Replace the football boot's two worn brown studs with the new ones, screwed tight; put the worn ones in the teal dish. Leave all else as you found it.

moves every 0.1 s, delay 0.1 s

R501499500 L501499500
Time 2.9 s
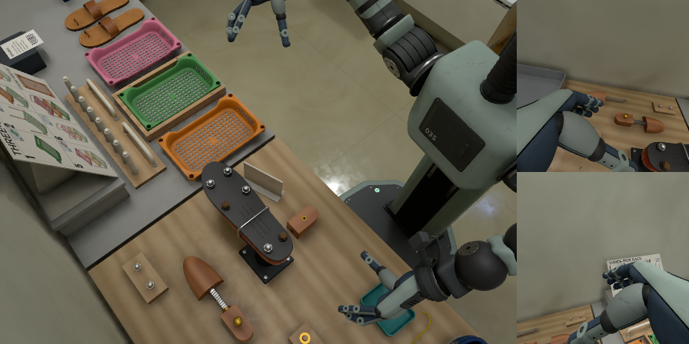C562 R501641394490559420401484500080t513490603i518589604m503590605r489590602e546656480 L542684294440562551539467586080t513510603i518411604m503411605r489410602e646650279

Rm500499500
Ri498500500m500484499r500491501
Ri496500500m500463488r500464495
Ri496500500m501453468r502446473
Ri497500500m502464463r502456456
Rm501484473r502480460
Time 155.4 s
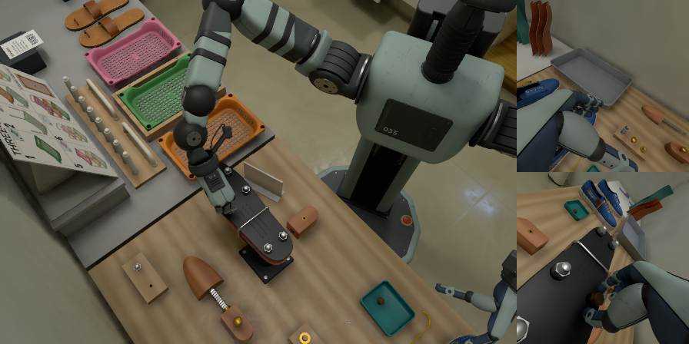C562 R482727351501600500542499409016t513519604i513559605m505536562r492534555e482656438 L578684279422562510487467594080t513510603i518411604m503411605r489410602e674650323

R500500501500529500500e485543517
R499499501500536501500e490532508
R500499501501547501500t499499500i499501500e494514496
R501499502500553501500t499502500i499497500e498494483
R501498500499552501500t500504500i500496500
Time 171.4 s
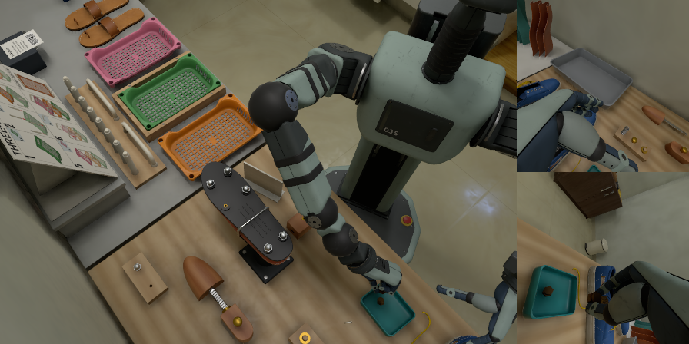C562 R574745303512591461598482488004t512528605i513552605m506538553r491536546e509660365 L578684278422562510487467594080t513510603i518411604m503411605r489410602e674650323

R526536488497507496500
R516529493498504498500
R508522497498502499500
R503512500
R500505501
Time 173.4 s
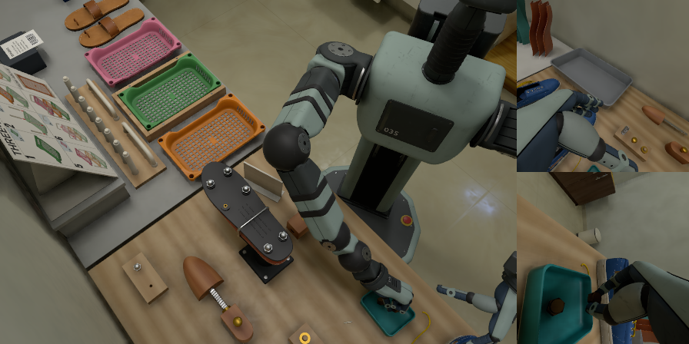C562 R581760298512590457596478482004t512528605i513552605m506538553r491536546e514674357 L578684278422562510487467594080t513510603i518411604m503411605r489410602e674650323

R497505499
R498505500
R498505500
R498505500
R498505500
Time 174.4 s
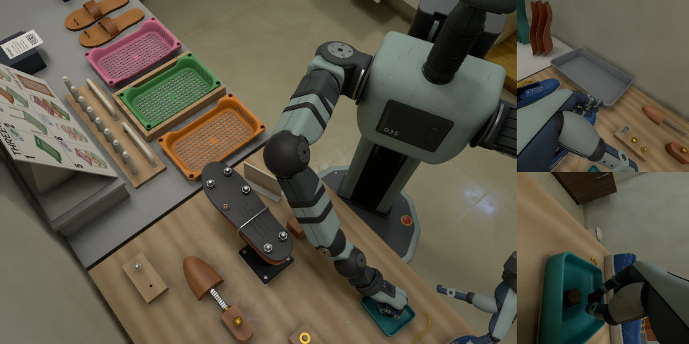C562 R579766296512590457596478482004t512528605i513552605m506538553r491536546e514679356 L578684278422562510487467594080t513510603i518411604m503411605r489410602e674650323

R499505501
R500505501
R500505501
R499506501
R499499501
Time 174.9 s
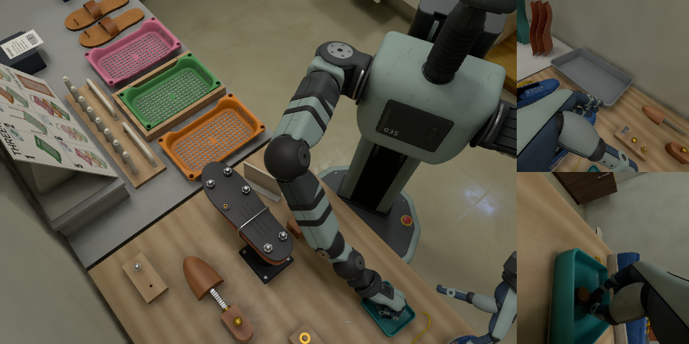C562 R579768296512589457596478482003t509529604i514552606m506538553r491536546e514681355 L579684278422562510487467594080t513510603i518411604m503411605r489410602e674650323

Rt506514495
hold
hold
hold
hold
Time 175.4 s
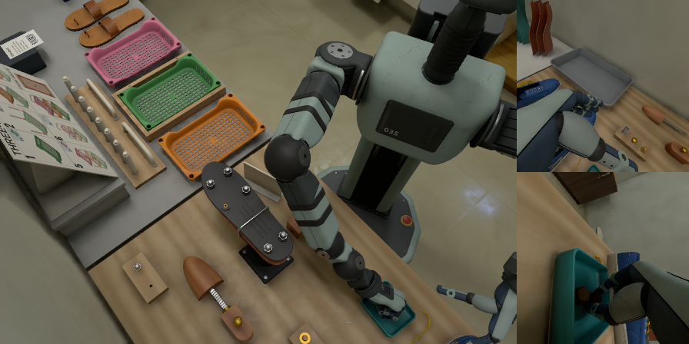C562 R579768296512590457596478482004t511528604i514552606m506538553r491536546e514680355 L578684278422562510487467594080t513510603i518411604m503411605r489410602e674650323

R499498502t504512497i501487496
R499497501t501505499i500495499
Rt499500500i500501500
R500497501t499500500
Rt499499500
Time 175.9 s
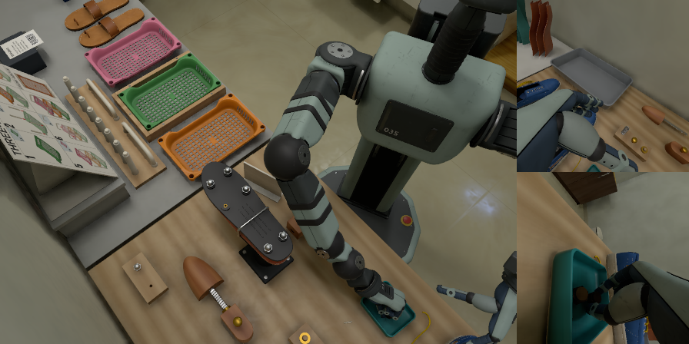C562 R579767296512590457596478482006t511527605i514554606m506538553r491536546e514680356 L578684278422562510487467594080t513510603i518411604m503411605r489410602e674650323

R500497502i500500499
Rt500497499i500502499
Rt501493499i500506499m500499502r500499502
Rt501492499i499507500m500499505r501498505
Rt501494500i499504500m500498506r501498505
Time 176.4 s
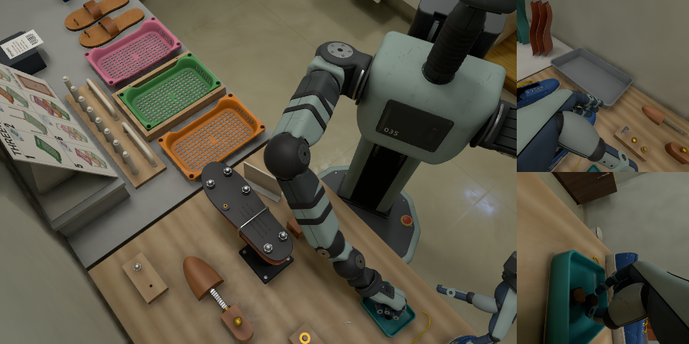C562 R579766296512590457596478482014t512521604i514559605m506537555r491535548e514679356 L578684278422562510487467594080t513510603i518411604m503411605r489410602e674650323

Rm500499506r500499505
Ri499500500m500500504r500500504
R499498501t501498500i499502500m500501503r500500503
R498490501500501499500t501497500i500504500r500500502
R494479502501502499500i500503500
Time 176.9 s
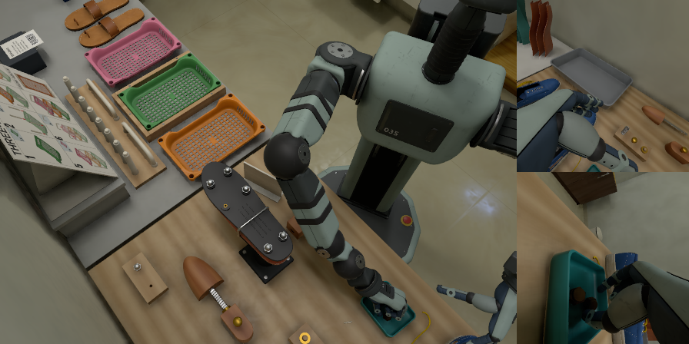C562 R579765296512590457596478481020t512517604i513562605m506537562r492534555e514678356 L578684278422562510487467594080t513510603i518411604m503411605r489410602e674650323

R486469503501503499500i500502500r500500501
R476464506502505498500
R463461508504508497500t500499500
R454460509505511496500
R448461509505513496500
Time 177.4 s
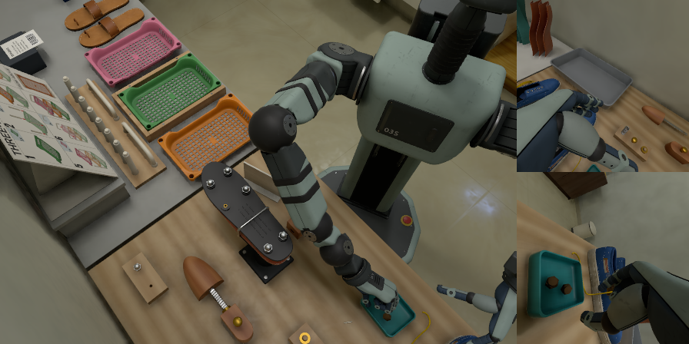C562 R565747299511591461592475469023t513515604i513564605m506537562r492534555e504664367 L578684278422562510487467594080t513510603i518411604m503411605r489410602e674650323

R447463510505514495500e469480539
R447464511506515495500e472483541
R446464510507516495500
R446464510507517496500
R446464510507518496500
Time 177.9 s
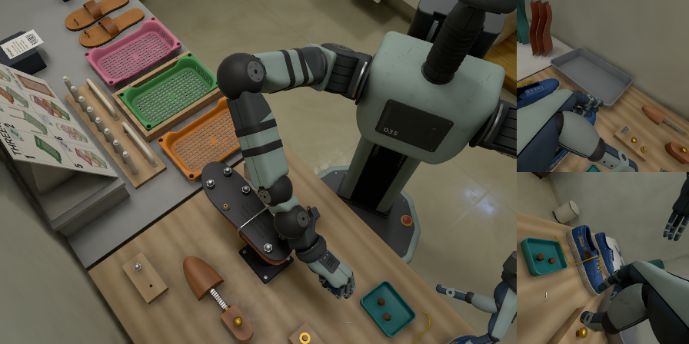C562 R537729304509594468577473443023t513515604i513564605m506537562r492534555e491653389 L578684278422562510487467594080t513510603i518411604m503411605r489410602e674650323

R445468511507519496500
R442471511507520495500
R440478511507520496500
R439485511507520497500
R438494512507520497500e492504519
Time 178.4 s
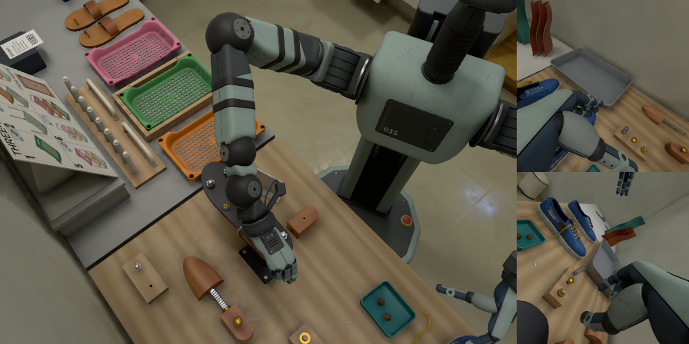C562 R506716310507597477550477417023t513515604i513564605m506537562r492534555e486649407 L578684278422562510487467594080t513510603i518411604m503411605r489410602e674650323

R438502512507521497500e492507514
R438511512507521498500e493509507
R440517511507521499500
R442524511506520499500
R444529510506520499500
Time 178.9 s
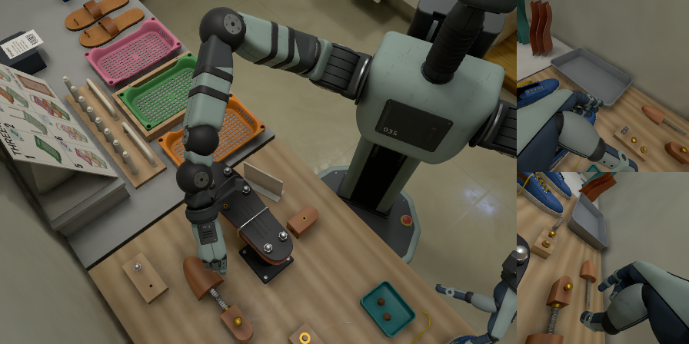C562 R475723316505599487515486402023t513515604i513564605m506537562r492534555e482653411 L578684278422562510487467594080t513510603i518411604m503411605r489410602e674650323

R446532510505519500500
R447532510505518501500
R447533510505517501500
R447533510504516500500
R448533510504515501500
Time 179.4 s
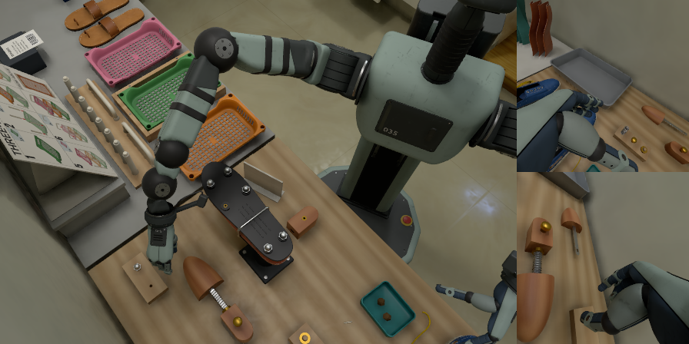C562 R446740321502600495484496401023t513515604i513564605m506537562r492534555e479663405 L578684278422562510487467594080t513510603i518411604m503411605r489410602e674650323

R450532510503513501500
R458529508502510501500
R466526507502508501500
R477522505501505501500
R486517503501503501500
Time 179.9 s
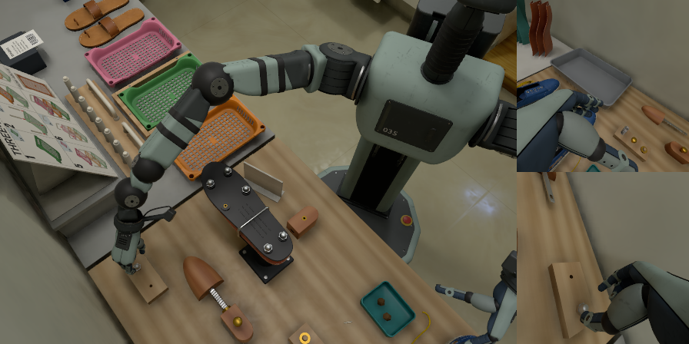C562 R425755326501600500467501405023t513515604i513564605m506537562r492534555e477678396 L578684278422562510486467594080t513510603i518411604m503411605r489410602e674650323

R495509501500502501500
R500502501
hold
hold
R501499501
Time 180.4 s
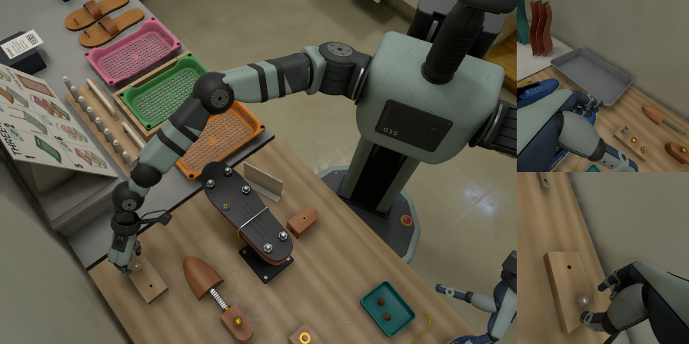C562 R424758326501600500466500406023t513515604i513564605m506537562r492534555e477680395 L578684279422562510487467594080t513510603i518411604m503411605r489410602e674650323

hold
hold
R502499500
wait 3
R502500501
R502502501
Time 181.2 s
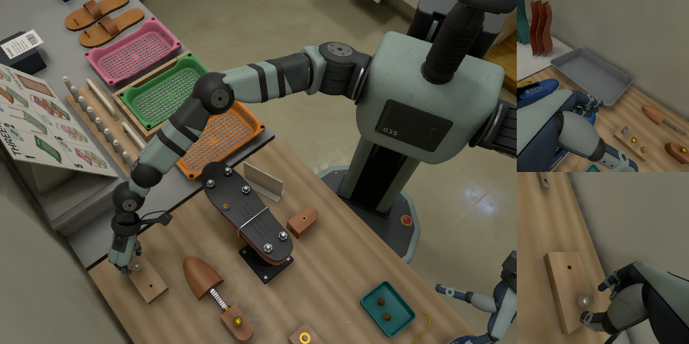C562 R424758325501600500466500406023t513515604i513564605m506537562r492534555e477680395 L578684278422562510487467594080t513510603i518411604m503411605r489410602e674650323

R502504500
R502505500
R502504500
R502504501
R502505501
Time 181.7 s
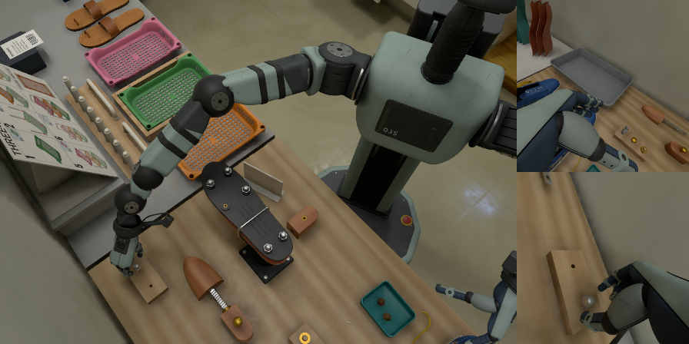C562 R424761325500600500466500406023t513515604i513564605m506537562r492534555e477682395 L578684278422562510487467594080t513510603i518411604m503411605r489410602e674650323

R502505501
R501505500
R501504500
R502505501
R501505501
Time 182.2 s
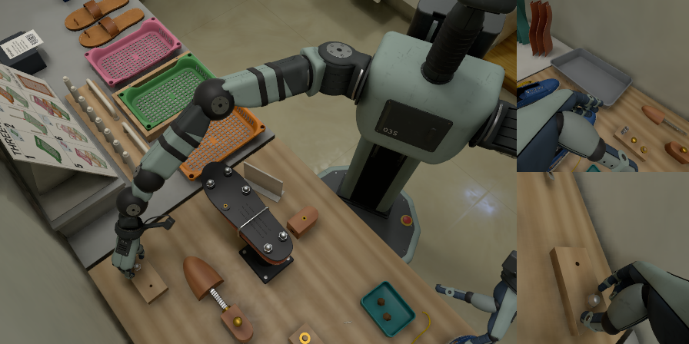C562 R424764325501600500466500406023t513515604i513564605m506537562r492534555e477684394 L578684278422562510487467594080t513510603i518411604m503411605r489410602e674650323

R501505501
R501504501
R501499501
hold
R501499501
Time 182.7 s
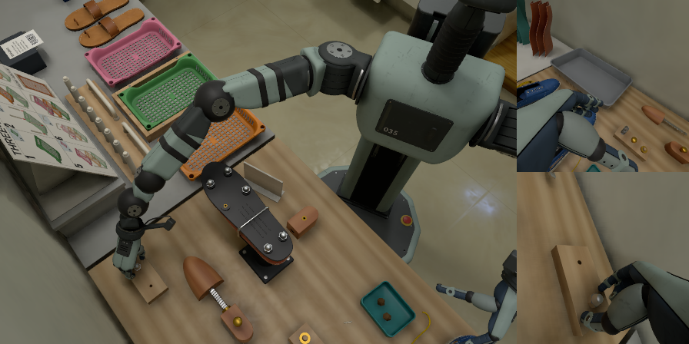C562 R424765325501600500466500406023t513515604i513564605m506537562r492534555e477685394 L578684278422562510487467594080t513510603i518411604m503411605r489410602e674650323

hold
hold
hold
Rt500502500i500498500
Rt500505500i500495500
hold
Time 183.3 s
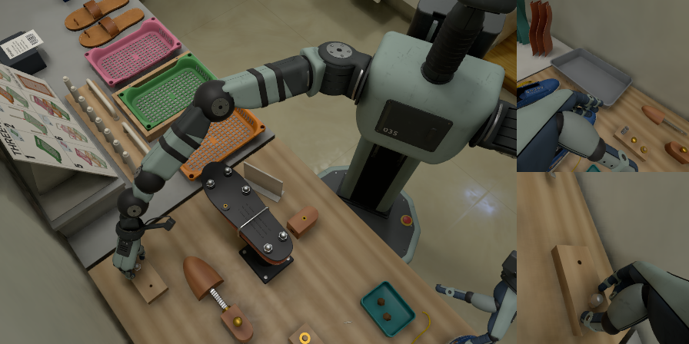C562 R424765325501600500466500406021t513516604i513563605m506537562r492534555e477685394 L578684278422562510487467594080t513510603i518411604m503411605r489410602e674650323

Rt500504500i500495500
Rt500501500i500498500
R501499501t500505499i500494499m500500499r500500498
Rt500506499i501493499m500500497
Rt500506499i501493499r500500497
Rt500505499m500500497
